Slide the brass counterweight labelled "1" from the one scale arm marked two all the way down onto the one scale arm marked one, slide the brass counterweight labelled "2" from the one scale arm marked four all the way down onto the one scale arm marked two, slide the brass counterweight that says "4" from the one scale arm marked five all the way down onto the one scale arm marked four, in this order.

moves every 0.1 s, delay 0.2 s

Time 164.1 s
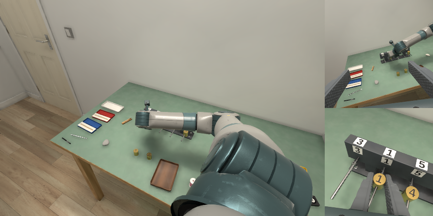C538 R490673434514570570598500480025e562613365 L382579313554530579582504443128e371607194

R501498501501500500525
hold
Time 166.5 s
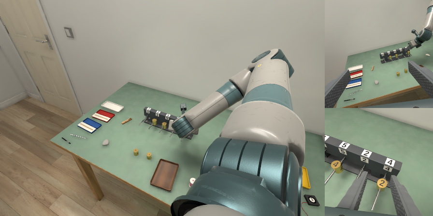C538 R530661409514571569598501480050e585558372 L382578313554530579582504443128e370607194

R502520505
R501511502
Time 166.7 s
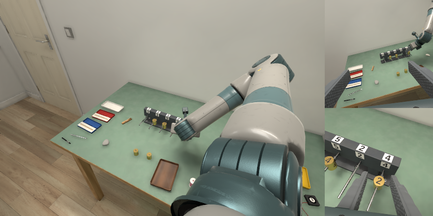C538 R533669411514571569598500479050e588567369 L382578313554530579582504443128e370606194

hold
hold
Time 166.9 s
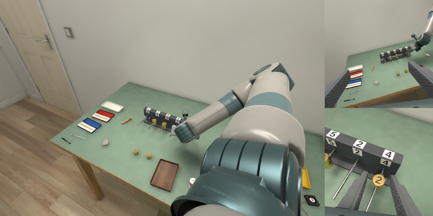C538 R533672412514571569598500479050e589569368 L382578313554530579582504443128e370606194

hold
hold
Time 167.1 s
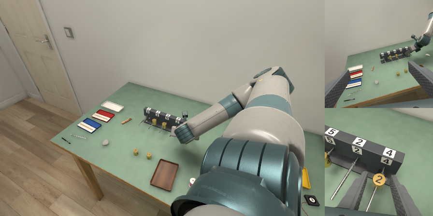C538 R533673412514571569598500479050e589571368 L382578313554530579582504443128e370607194

R500498499500500500463
hold
R500498499
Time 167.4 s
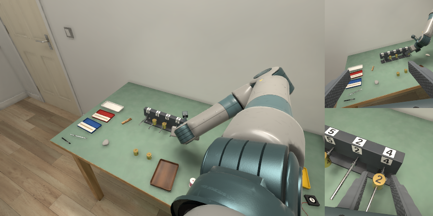C538 R533673412514571569598500479050e589571368 L382578313554530579582504443128e370607194

hold
hold
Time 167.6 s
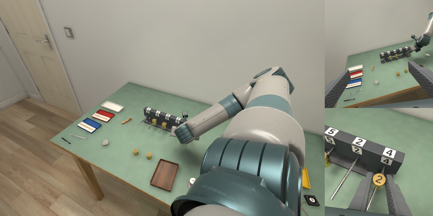C538 R533673412514571568598500480025e589571368 L382578313554530579582504443128e370607194

hold
R498498493
R494498486
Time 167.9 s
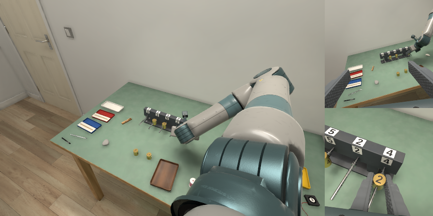C538 R533673412514572568598500480025e589571368 L382578313554530579582504443128e370607194

R488499474
R483498466e507541485
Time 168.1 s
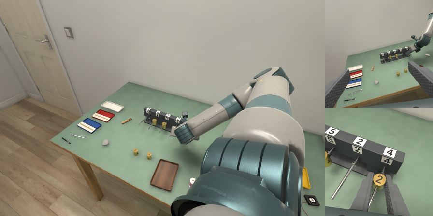C538 R532673411514572568598500480025e589571368 L382578313554530579582504443128e370607194

R480498459e504548483
R480498458
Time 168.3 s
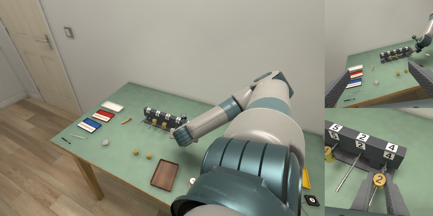C538 R530673407514572568598500479025e590574367 L382578313554530579582504443128e370606194

R480499462
R480499469
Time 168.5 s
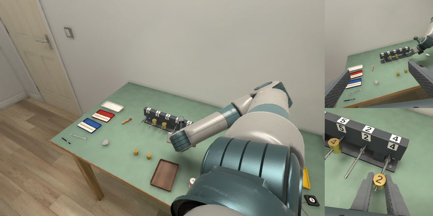C538 R527673401514572568598500479025e591582364 L382579313554530579582504443128e370607194

R475499483
R470499498
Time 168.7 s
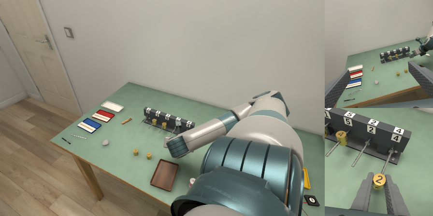C538 R524673394514572568598500479025e591589362 L382579313554530579582504443128e370607194

R466499514
R467498524
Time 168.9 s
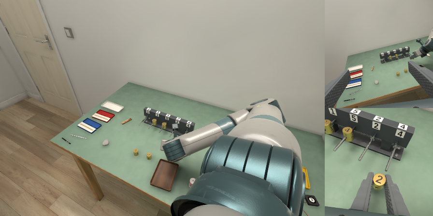C538 R520673392514571568598500479025e590596360 L382579313554530579582504443128e370607194

R476498525
R487498521
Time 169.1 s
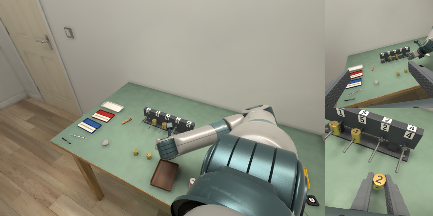C538 R513673396515572568598500479025e584604359 L382579313554530579582504443128e370607194

R496498513
hold
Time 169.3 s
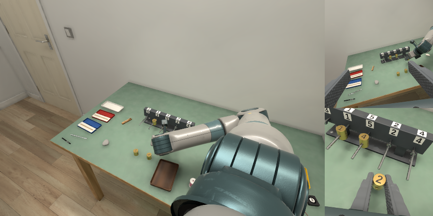C538 R510673399515572568598500479025e583605359 L382579313554530579582504443128e371607194

hold
hold
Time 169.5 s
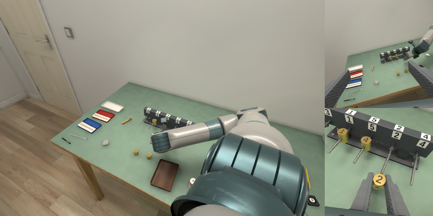C538 R509673401514572568598500479025e582604360 L382579313554530579582504443128e370607194

R500498499
hold
R501498500
R502498502
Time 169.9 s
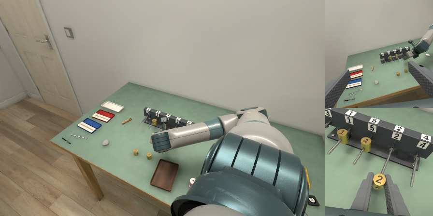C538 R509673402514572568598500479025e582604360 L382579313554530579582504443128e370607194

R503498504
R503498504
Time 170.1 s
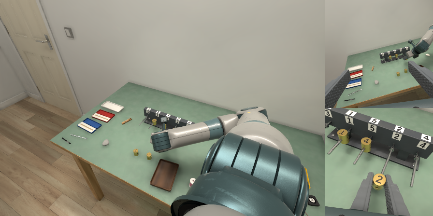C538 R510673402514572568598500479025e582604360 L382579313554530579582504443128e370607194

R503498503
hold
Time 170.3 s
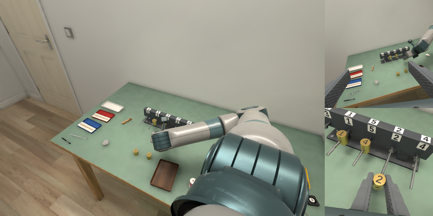C538 R510673403514571568598500479025e582604360 L382579313554530579582504443128e370607194

hold
hold
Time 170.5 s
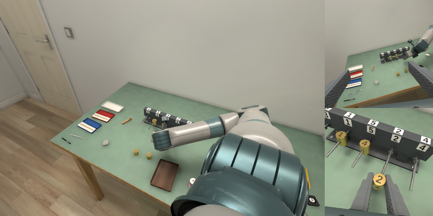C538 R510673403514571568598500479025e583603361 L382579313554530579582504443128e370607194

R503499504
R506499511
R511498521
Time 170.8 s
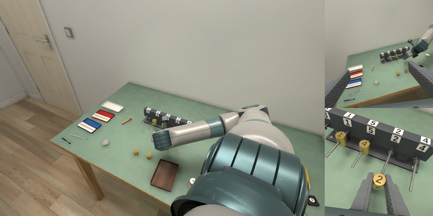C538 R510673404514572568598500480025e583602361 L382579313554530579582504443128e370607194

R515498528
R518498532
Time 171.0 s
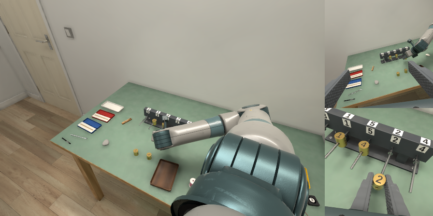C538 R511673405514571568598500479025e583602361 L382579313554530579582504443128e370607194

R517498531
R514498525
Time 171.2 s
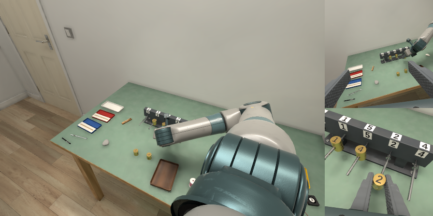C538 R513673410514571568598500479025e584598362 L382579313554530579582504443128e370607194

R510498518
R506498510501500500500
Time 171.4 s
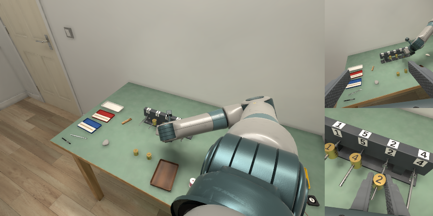C538 R516673415514572568598500479025e586594363 L382579313554530579582504443128e370607194

hold
hold
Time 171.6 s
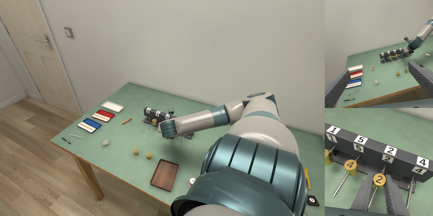C538 R518673419514572568598500479025e586591364 L382579313554530579582504443128e370607194

hold
hold
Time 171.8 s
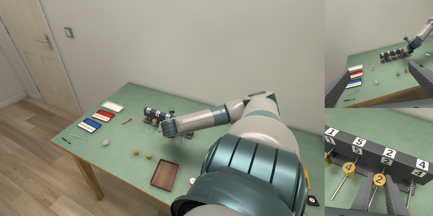C538 R518673420514572568598500479025e586591365 L382579313554530579582504443128e370607194

R501498501501500500525
hold
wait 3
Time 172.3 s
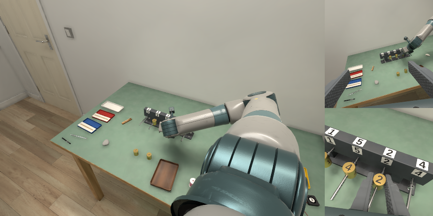C538 R518673420514572568598500480025e586591365 L382579313554530579582504443128e370607194

hold
hold
